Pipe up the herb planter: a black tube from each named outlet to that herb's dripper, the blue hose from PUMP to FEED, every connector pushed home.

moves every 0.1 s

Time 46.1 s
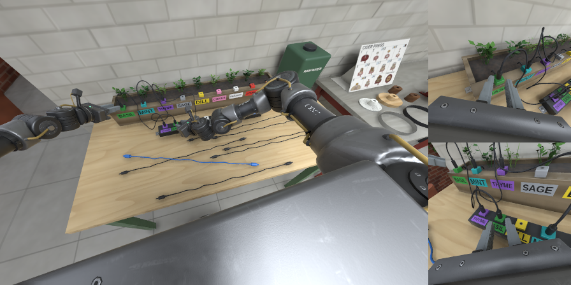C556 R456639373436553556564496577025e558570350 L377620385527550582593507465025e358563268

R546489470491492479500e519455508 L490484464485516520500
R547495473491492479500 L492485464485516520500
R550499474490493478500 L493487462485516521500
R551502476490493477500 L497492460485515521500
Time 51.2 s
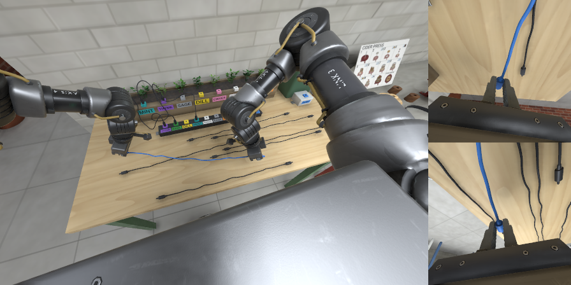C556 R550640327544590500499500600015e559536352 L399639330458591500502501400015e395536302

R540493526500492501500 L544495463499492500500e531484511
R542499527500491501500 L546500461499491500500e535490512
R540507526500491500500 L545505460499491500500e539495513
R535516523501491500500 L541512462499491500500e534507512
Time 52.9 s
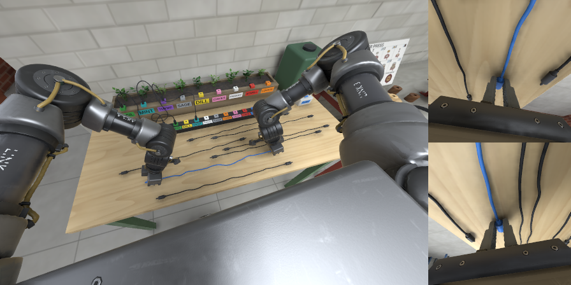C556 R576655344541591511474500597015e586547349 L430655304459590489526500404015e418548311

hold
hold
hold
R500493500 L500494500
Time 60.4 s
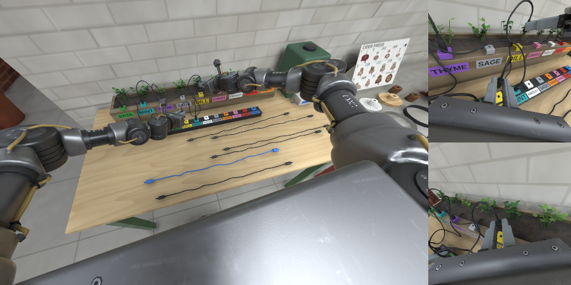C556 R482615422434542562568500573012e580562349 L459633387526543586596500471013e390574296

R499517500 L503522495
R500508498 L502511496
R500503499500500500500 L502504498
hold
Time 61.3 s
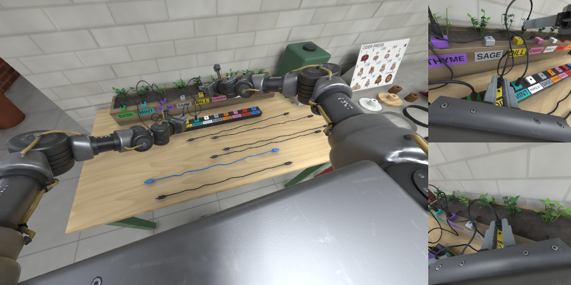C556 R482618423434542562568500573012e579565349 L459638387526542587596500471013e392579296

R497503497500500501500 L502502499
R495506495501500502500 L504505498
R496507496 L504506498
R499507499 L502507499
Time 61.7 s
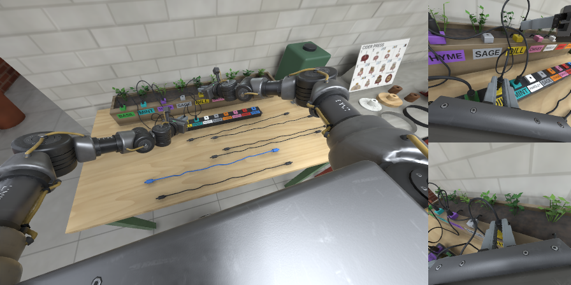C556 R480620421433540562568500573012e578567349 L461640386526542587596500471013e393580296

R501510500499499499500 L500509500499500501500
R501514500498499498500 L500512500498500501500
R501518501497500497500 L499516500497500501500
R501523502496500496500 L498520501496500502500
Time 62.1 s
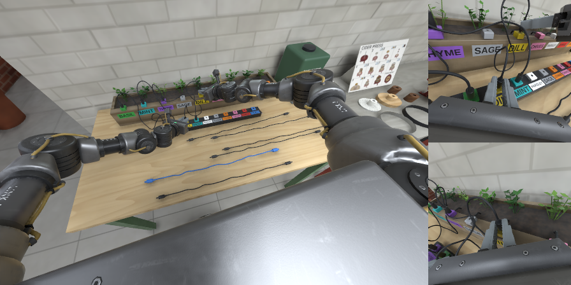C556 R480623422433541561567501574012e577569350 L461642387526543587596500471012e394582297

R502527502496500496500 L498523501495500502500
R502530502495500495500 L498527501494501502500
R503528502 L498524501
hold
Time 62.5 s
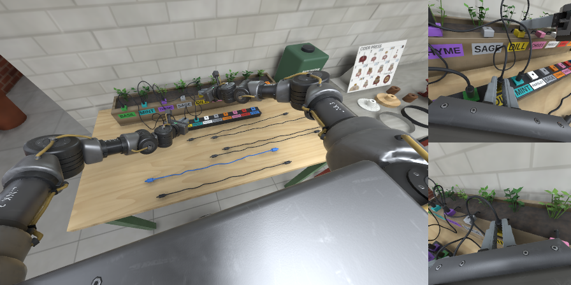C555 R480624424433542561568500574012e575571352 L460644389526542587596500471012e395583299

hold
R501516501497500498500 L498513500497500502500
R500505500500500500500 L499504500499500500500
R500500499500500501500 L499500500500500500500
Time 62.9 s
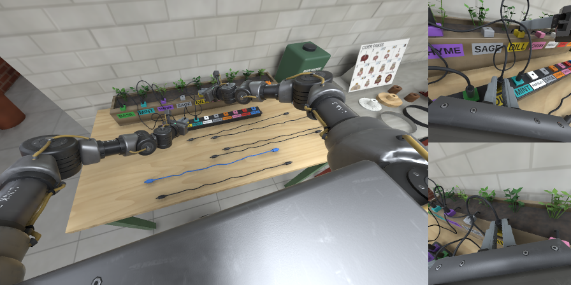C556 R480624421432540562568500574012e577570349 L461643386526542587596500471012e394583295

R500497499500500500500 L500498500
R500499500 L500500500
R500502500499500499500 L500502500499500500500
R500503500
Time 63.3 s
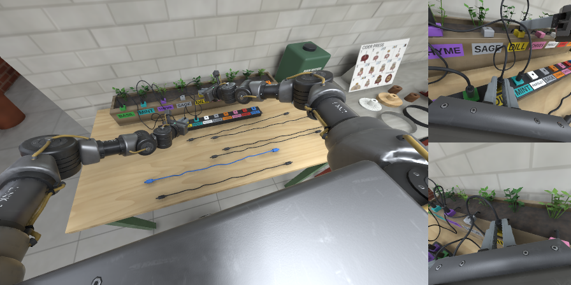C556 R480624421433541562568500574012e577570349 L461643386526542587596500471012e394583295

L500503500
hold
hold
L500500500500500500500
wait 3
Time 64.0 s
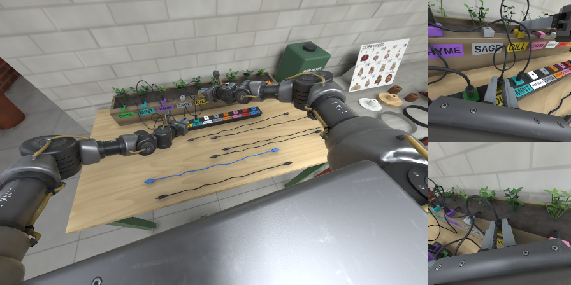C556 R480624421433541562568500574012e577570349 L461643386526542587596500471012e394583295

R500503500499500499510 L500500501500500500510
hold
hold
R500501500500500500500 L500501500
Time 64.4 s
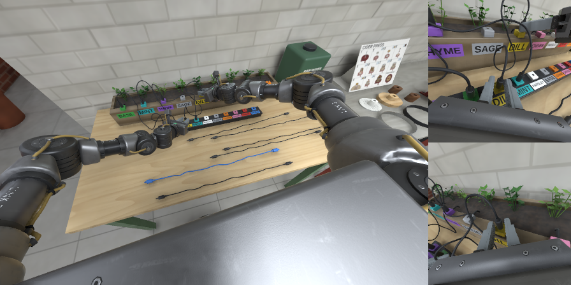C556 R481625421433542561568501574022e577570349 L461643386526542587596500471022e394583295

R504497496 L499499496
R512492488500499498500 L496496488499500501500
R523485479499497494500 L494492479497502504500
R533479469497493487500 L492489470492506509500
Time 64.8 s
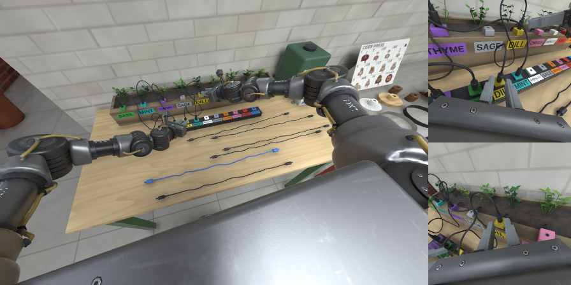C556 R487621415434546559565497576022e584566348 L459641380526546585595503469022e390580294

R540477462495491482500 L491486463487509513500
R544478459495490480500 L490487460485510515500
R546483458495489479500e531456489 L490490459485510515500
R548492458494489479500e527460487 L491494458484510515500e496476501
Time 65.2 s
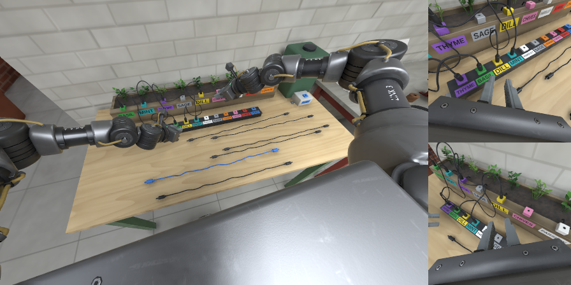C556 R506613398442567546551485585022e600548344 L455637363525567569588514454022e382565293

R550500457494490478500 L491497457484511516500e504461508
R551509457494490478500 L490501455484511516500e511455512
R551514458494489478500 L491502456484510517500
R552522458493489478500 L493506454483510517500
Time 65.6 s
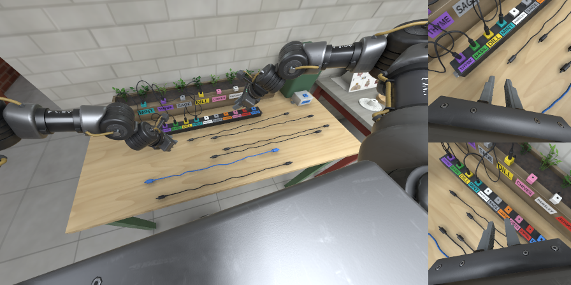C556 R527616380460586533532479592022e609537339 L452637344517586549575521437022e384550297

R550524460494490478500 L493507455483510517500
R549525460494489478500 L492508455483511517500
R550525459494489477500 L492508455483511516500
R550525460494490478500e499497500 L492507455484510516500
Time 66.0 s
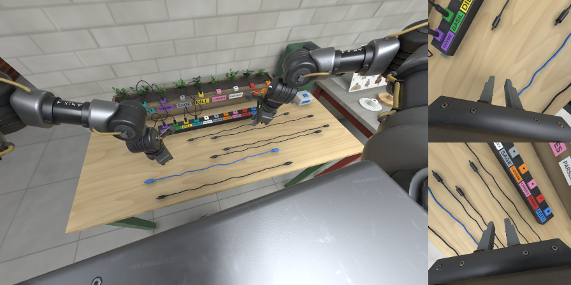C556 R545625365482596523513479597022e613536336 L449639328504596529561521423022e394542302

R550524460495490478500e496498502 L492507455484510517500
R550524460495490478500 L493507455484510517500
R550524460494489478500 L493508455484511516500e538498513
R549524460494490478500 L494508455484511516500e545496513
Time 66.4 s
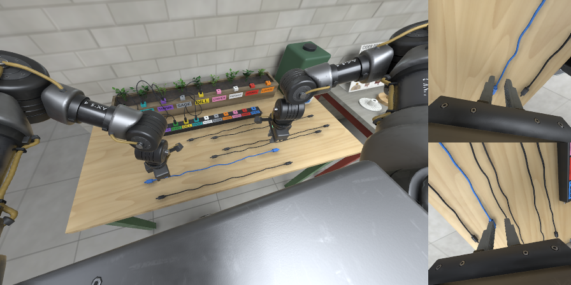C556 R569637346513598514490487599022e612537337 L445643307481598506541513410022e408540308

R547524459494490478500 L495509456484510516500e552499512
R544525457495490479500 L498511456484510516500e553507511
R537523461496491482500 L501511462487508514500
R524517470497494488500e475521515 L503510473492505509500
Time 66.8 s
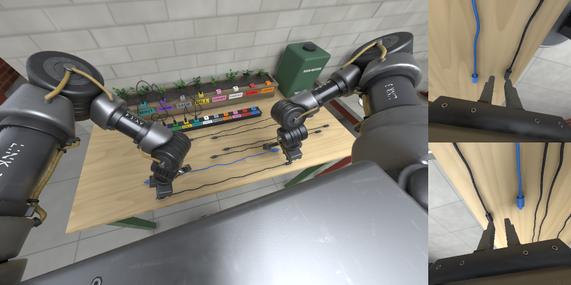C556 R586647330537592512475498597022e603545342 L445647290461592490528502404022e428543312

R511510481498497494500e480510511 L502507485496502504500
R503505490e486502508 L501504492
R500502495e491499505
L501500499
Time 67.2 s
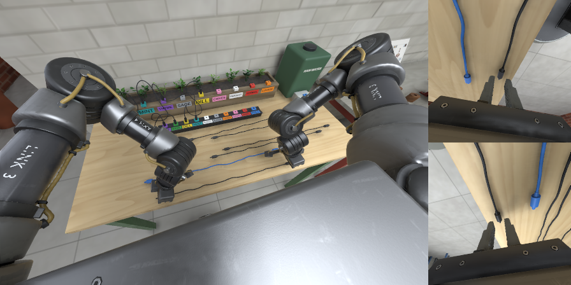C556 R588648326540591512473500596022e597547345 L446648287459591489527500404022e433545312

hold
L500500500
R500500500500500499500
hold
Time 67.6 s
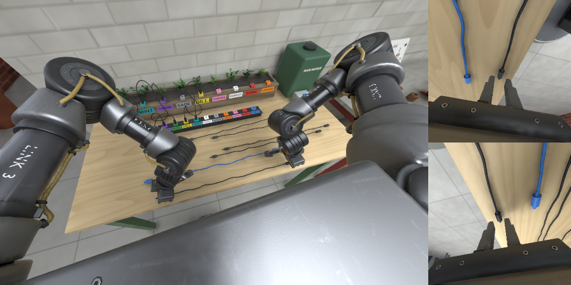C556 R588648326540591511473500596022e596547346 L445648287459591489527500404022e432545312

hold
R501507500 L500507499
R501514500 L500514499
R501516499 L500516499
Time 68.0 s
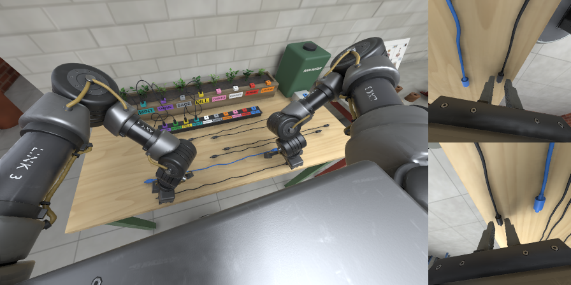C556 R588651326541591511473500596022e596549346 L445651287459591489527500404022e433548313

R500513500 L500513499
R500507500 L500508500
hold
hold
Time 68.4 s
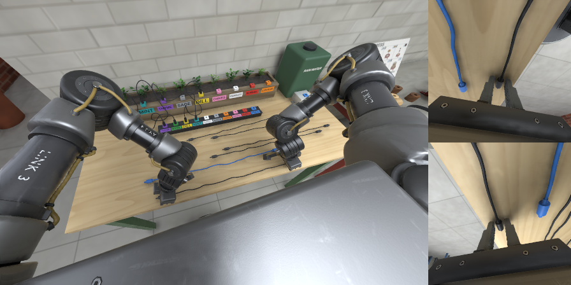C556 R588655326541591511473500596022e596552346 L445655287459591489527500404022e433551312

hold
R499500500500500500478 L500499500500501500478
hold
hold
hold
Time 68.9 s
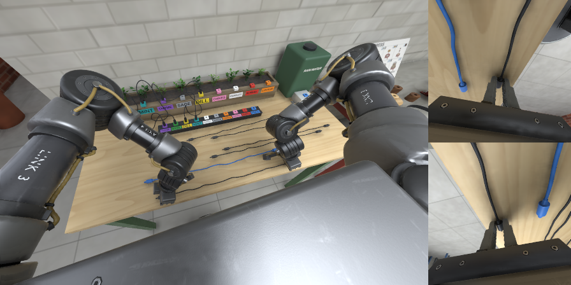C556 R588655326541591511473500596013e596552346 L445654287459591489526500403013e433551312

hold
hold
R500498500 L500498500500499499500
R499487504500502503500 L500489503501498498500
R496475511501503506500 L499478509504497496500
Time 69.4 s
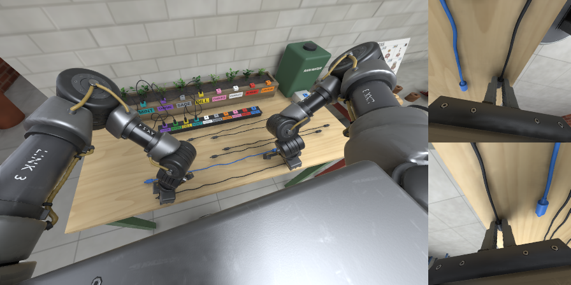C556 R588654326540591511473500596012e598550345 L446654287460591489527500404012e432549312

R489470527503506511500 L498473524508495492500
R483471543504508515500 L498474539511493489500
R479472553504508517500 L497476549512491487500
R479473555504508517500e534490475 L497478552512491487500e456473487
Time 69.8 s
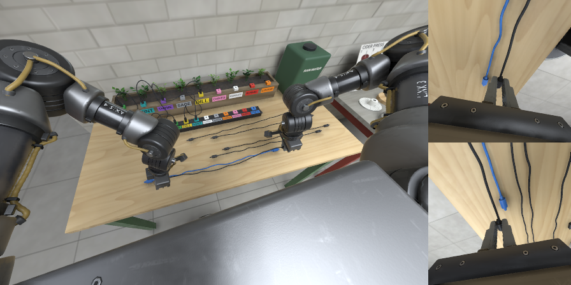C556 R582640343522597512485491598012e615538335 L445642302474597499537509408012e416536310

R479473556505509517500e525495480 L497478553513491487500e460478486
R479473555505509518500e516494486 L498477552513491487500e463484485
R478473554505509518500e510500491 L499477552513491487500e466490485
R477472554505509518500e506503496 L501478552513492487500e471493486
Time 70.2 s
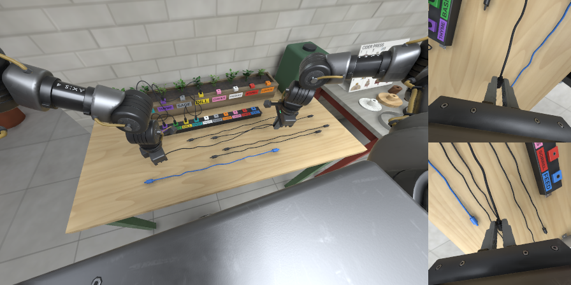C556 R573631363501599516499484599012e622537329 L444634321490599513550516415012e401529303

R476472554505509518500 L503478553514492487500e476496488
R476472554505509517500 L506477552514491486500e481498490
R475471553505509517500 L509477551513491486500e485503493
R473470553505509518500 L512477552513491486500e490506496
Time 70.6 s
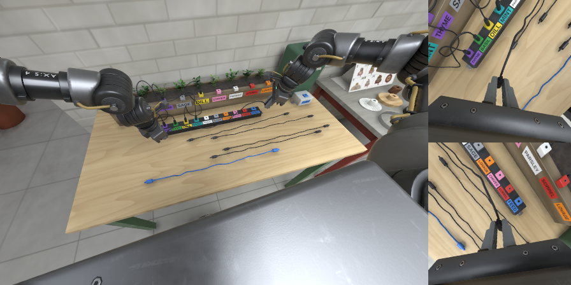C556 R562617389476594525519480596012e621536330 L446623347508594534565521427012e392528299

R472470553505509519500 L514479552514491486500
R471473551505509518500 L515478551514491487500
R461481542505509518500 L516478551514491487500
R449490529505510518500 L517478551513491486500
